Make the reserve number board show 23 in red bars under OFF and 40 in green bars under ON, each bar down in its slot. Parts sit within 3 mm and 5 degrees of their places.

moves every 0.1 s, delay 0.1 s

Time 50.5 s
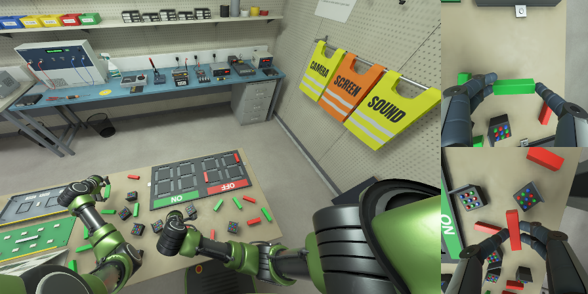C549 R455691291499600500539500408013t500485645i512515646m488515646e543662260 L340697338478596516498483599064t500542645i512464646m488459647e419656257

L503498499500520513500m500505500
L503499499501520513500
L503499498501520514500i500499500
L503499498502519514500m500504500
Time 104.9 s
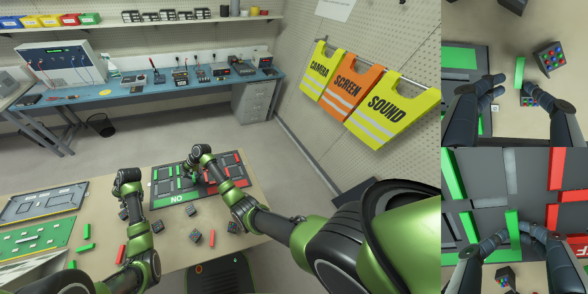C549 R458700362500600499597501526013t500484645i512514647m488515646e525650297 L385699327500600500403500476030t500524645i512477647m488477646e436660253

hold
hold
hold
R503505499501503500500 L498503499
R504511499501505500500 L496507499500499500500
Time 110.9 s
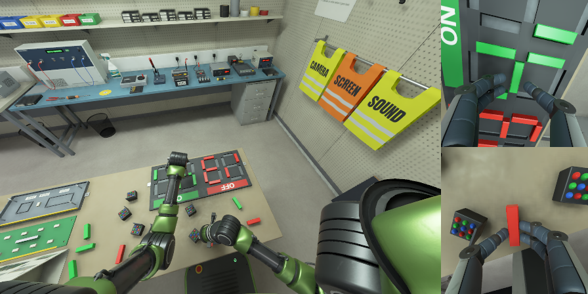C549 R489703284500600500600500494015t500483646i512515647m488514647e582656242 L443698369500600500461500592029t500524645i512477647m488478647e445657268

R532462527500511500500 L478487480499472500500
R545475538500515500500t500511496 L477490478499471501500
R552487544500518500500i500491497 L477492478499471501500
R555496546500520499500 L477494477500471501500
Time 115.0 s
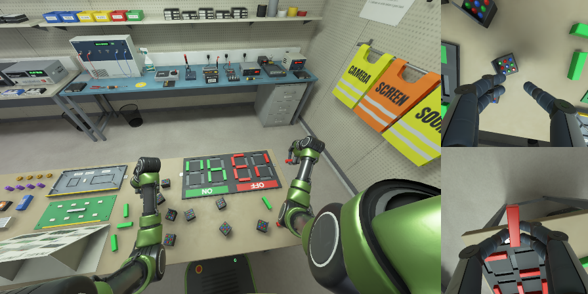C549 R608691388500600500503500400013t500484645i512515646m488514647e571653294 L407691335501600500404500471029t500524645i512477647m488477647e440659258

B497548532
Rt500510497i500490496m500490496 B498536525
B499524516
hold
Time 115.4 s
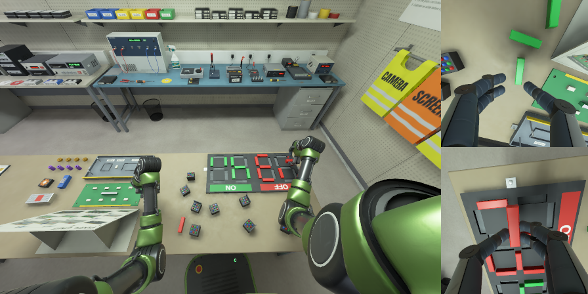C549 R609690388501600500503500400013t500484645i512515646m488514647e572653295 L408691335501600500404501471029t500524645i512477647m488477647e441659259

L504498500
hold
hold
hold
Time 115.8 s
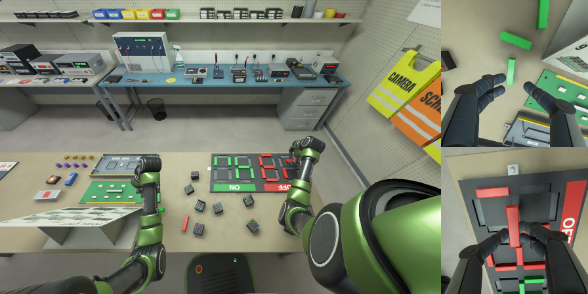C549 R608691388500600500503500400013t500484645i512514646m488514646e570653295 L407691335500600500404500471029t500524645i512477647m488477647e439659259

hold
hold
hold
hold
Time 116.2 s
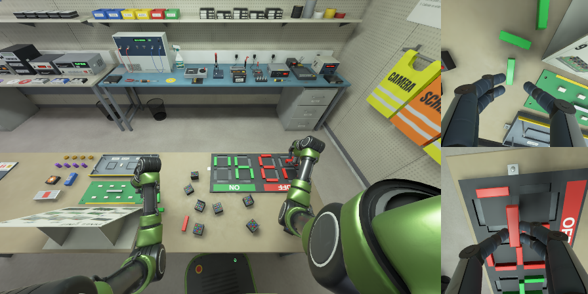C549 R608691389500600500503500400013t500484645i512514646m488514646e570653295 L407691335500600500404500471029t500524645i512477647m488477647e439659259

hold
hold
hold
hold
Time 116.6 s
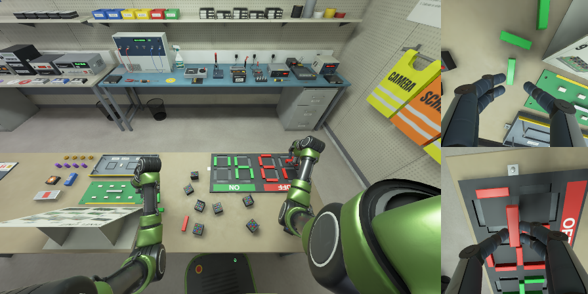C549 R608691388500600500503500400013t500484645i512514646m488514646e570653295 L407691335500600500404500471029t500524645i512477647m488477647e439659258

R504512496500499500500 L502508500
R508525493 L504517502500501500500
R508533493500499500500 L506523502
R504531495 L506525503501501500500
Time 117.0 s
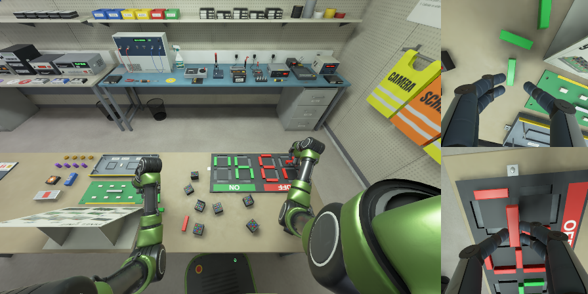C549 R609695388500600500503500400013t500484645i512514646m488514646e571653294 L407693335500600499404500471029t500524645i512477647m488477647e439659258

R501522498 L504526501501501500500
R500514499 L502526500
R499509499 L500525499t500497499i500503499m500503499
R499508499t500508497i500493497m500493497 L499522499t500497500i500503500m500503500
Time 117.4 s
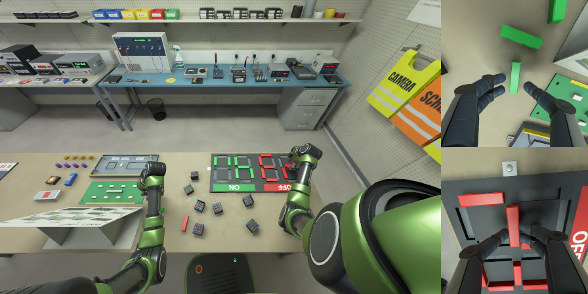C549 R610704387500600500504500400013t500484645i512514646m488514646e570653293 L409702336500600500404500472029t500524645i512477647m488477647e440660257

R499508499t500503499i500498499m500497499 L499515499t500496500i500505500m500505500
Rt500499500i500501500m500501500 L499509499t500496500
R500502499t500498500i500502500m500502500 Lt500496500i500505500m500505500
R500499499t500497500i500503500m500503500 L500500499t500496500i500505500m500505500
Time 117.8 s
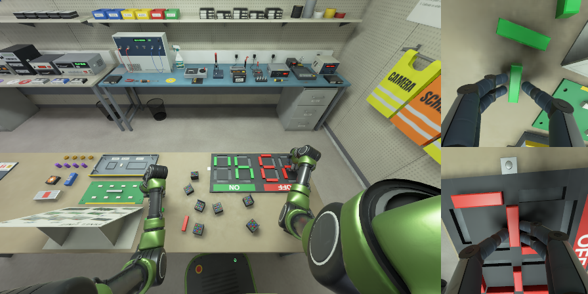C549 R610707387500600500504500400015t500483646i512515646m488515646e570654293 L409708336500600500404500472021t500520645i512482647m488481647e440660256

R499492499t500496500i500504500m500504500 L500494499t500496500i500505500m500505500
R499484497t500493500i500506500m500507500 L500486499500501500500t500501500i500505500m500505500
R500473487t500495500 L501473500500504500500t500498499i500502499m500502499
R501466475 L506461501500510500500t500493497i500505498m500505498
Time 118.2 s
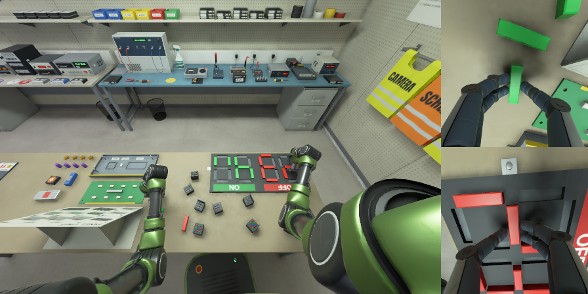C549 R610705387500600500504500400024t500478646i512519646m488519647e570654293 L409707336500600500404500473015t500518646i512485647m488485647e440660256

R502468459 L523457505500520500500t500487495i500507497m500507497
R502476447 L543461510500530500500i500507497m500507497
R502486439 L561475515500536500500i500508497m500508497
R502492436 L571487518500539500500
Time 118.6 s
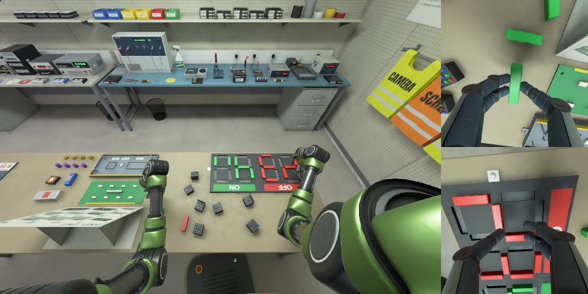C549 R611695376500600501504501400030t500475646i512523646m488523647e568657285 L416694338500600500400500492013t500516644i512486647m488486647e442660256

R502496436 L575496519500540500500
R502498436 L577499519500540499500
R502499436 L577500519500540499500
R502499435499501500500 L577500520500540499500
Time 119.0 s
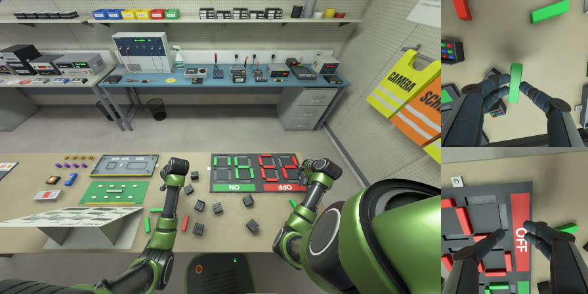C549 R612693354500600501504501400030t500475646i512523646m488523647e561661271 L440691345499600500407499538013t500516644i512486647m488486647e446660257

R503499435 L577500520500540499500
R502499436 L577500520501540499500
R502499436 L577500519501540498500
R502500436 L576501519501540498500
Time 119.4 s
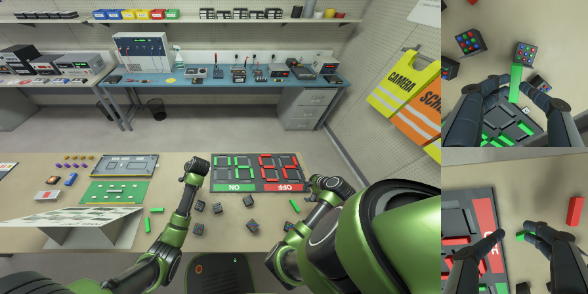C549 R613693332500600501503501400030t500475646i512523646m488523647e552662259 L467691353499600499435500576013t500516644i512486647m488486647e452659261

R502501437 L572504518500540499500
R502502439 L565509517500539499500
R502505446 L551515514500532499500
R501507455 L537520510501524498500
